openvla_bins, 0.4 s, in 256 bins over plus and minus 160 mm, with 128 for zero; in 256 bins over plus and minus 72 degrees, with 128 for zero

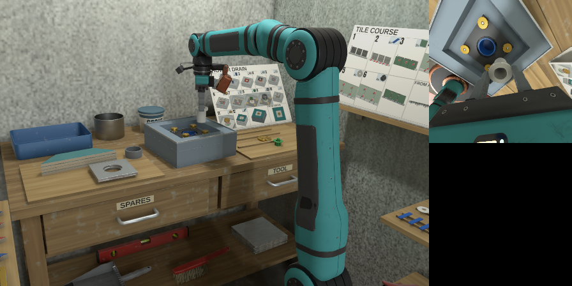R -49 -139 1417, -3 94 34, -2 -34 94, 49. Camera 517, 3 -94 -34

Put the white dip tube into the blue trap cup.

109 135 115 128 128 128 90
